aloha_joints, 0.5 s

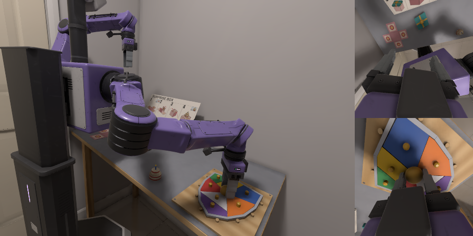R joints 103 142 71 111 -72 -101 66, 145 -634 35, 0 0 -100, -90 -45 0, 47. L joints 154 15 79 95 10 -116 76, 295 -22 441, 0 0 -100, -61 -79 0, 94. Torso joints 687. Base. Camera -387 -677 399, 87 43 -24, 46 -88 8
[2.696, 0.270, 1.377, 1.661, 0.181, -2.019, 1.330, 1.00, 1.804, 2.474, 1.244, 1.929, -1.260, -1.765, 1.153, 0.50, 0.687, 0.000, 0.000, 0.000]

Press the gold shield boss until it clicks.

[2.696, 0.271, 1.377, 1.661, 0.181, -2.019, 1.330, 1.00, 1.799, 2.473, 1.251, 1.933, -1.253, -1.770, 1.158, 0.66, 0.687, 0.000, 0.000, 0.000]
